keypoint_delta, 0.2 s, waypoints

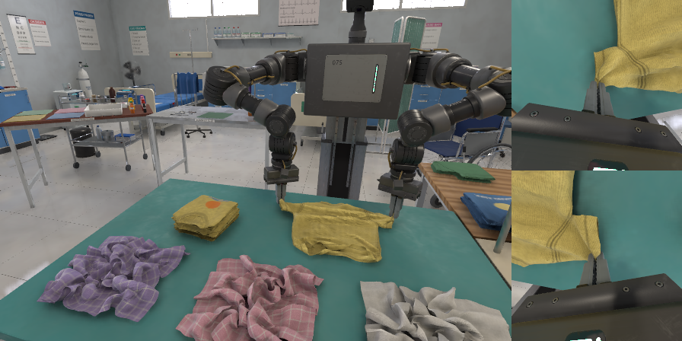R 85 466 890, 0 100 0, -97 0 -25, 3. L 441 466 793, 0 100 0, -70 0 71, 2. Base. Camera 1277, 0 37 93, 100 0 0

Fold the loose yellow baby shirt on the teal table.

R499506501495500500504500502 L501506501504501497498501503 B500500500
